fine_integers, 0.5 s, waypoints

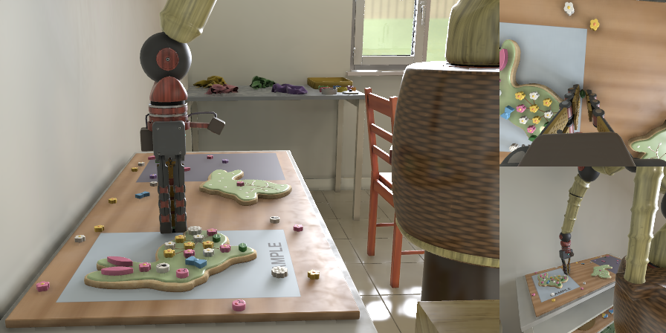R 539 336 34, 0 0 -100, 47 -88 0, 13. Base. Camera 118 1092 353, 33 -91 -25, -94 -34 -1
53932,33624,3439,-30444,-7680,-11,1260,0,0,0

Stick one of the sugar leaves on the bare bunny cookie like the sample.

53973,33599,3442,-30444,-7681,-128,864,3,-2,1
